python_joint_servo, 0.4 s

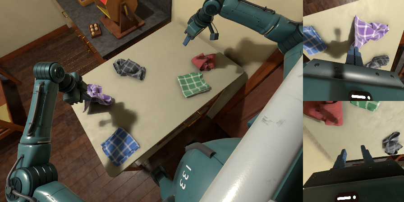R joints 86 61 -75 94 82 -83 21, 545 -342 1002, 34 6 -94, -18 98 0, 45. L joints 83 34 -69 75 81 -99 -74, 571 203 982, 7 -7 -100, 92 -39 9, 2. Torso joints 366. Base. Camera 153 85 1505, 41 -17 -90, -56 -83 -9
right.servo_j([1.503, 1.073, -1.302, 1.635, 1.424, -1.456, 0.372])
right.gripper.move(0.045)
left.servo_j([1.453, 0.586, -1.211, 1.303, 1.409, -1.730, -1.291])
left.gripper.move(0.002)
torso.move(0.366)
base.move(0.000, 0.000, 0.000)

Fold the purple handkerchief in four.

right.servo_j([1.500, 1.074, -1.303, 1.636, 1.423, -1.453, 0.373])
left.servo_j([1.532, 0.588, -1.128, 1.341, 1.491, -1.801, -1.123])
left.gripper.move(0.005)
torso.move(0.367)
